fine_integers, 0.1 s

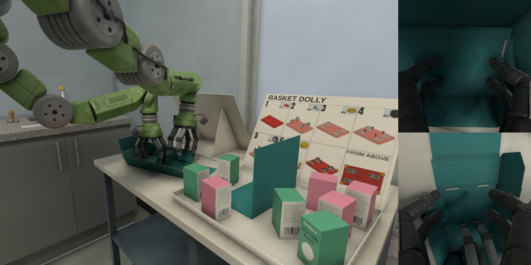R 552 47 59, -21 -7 -97, -93 -28 22, 72, tips 18 -44 146, 18 44 146, -18 44 146, -18 -44 146. L 493 166 17, 1 0 -100, -30 96 0, 73, tips 19 44 147, 18 -45 147, -18 -44 147, -18 44 147. Base. Camera 51 -587 320, 66 72 -23, 73 -68 -1
55250,4657,5901,23718,-17547,-1906,7241,1845,-4419,14608,1842,4421,14635,-1842,4354,14633,-1842,-4375,14630,49278,16641,1655,-4693,30962,-50,7299,1861,4440,14670,1842,-4460,14658,-1842,-4418,14675,-1842,4422,14652,0,0,0

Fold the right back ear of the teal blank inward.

55367,4750,5797,23755,-17558,-1943,7280,1845,-4427,14605,1842,4428,14628,-1842,4376,14683,-1842,-4376,14630,48984,16691,861,-4693,31069,-21,7199,1861,4465,14671,1842,-4328,14726,-1842,-4418,14679,-1842,4070,14747,10,-13,-1
